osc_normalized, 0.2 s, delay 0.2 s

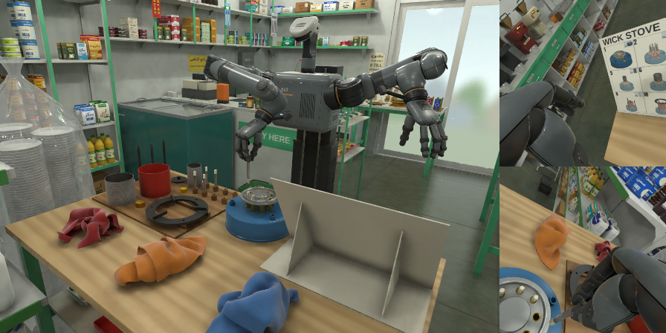R 540 29 238, 2 -2 -100, 91 -42 3, 0, tips 17 37 124, 24 52 125, 6 54 125, -13 42 57. L 399 522 332, 0 0 -100, -70 -71 0, 96, tips 17 13 122, 29 -106 123, 6 -107 125, -18 -107 121. Camera 1417 636 579, -78 -53 -33, -57 82 2

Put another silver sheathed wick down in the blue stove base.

[0.031, 0.218, -0.010, -0.008, -0.011, -0.017, 1.00, 0.000, 0.000, 0.000, 0.000, 0.000, 0.000, 0.000, 0.000, 0.000, 0.000, 0.000, 0.000, 0.000, 0.000, 0.000, 0.000, 0.000, 0.000, -1.00, 0.000, 0.000, 0.000, 0.000, 0.000, 0.000, 0.000, 0.000, 0.000, 0.000, 0.000, 0.000]
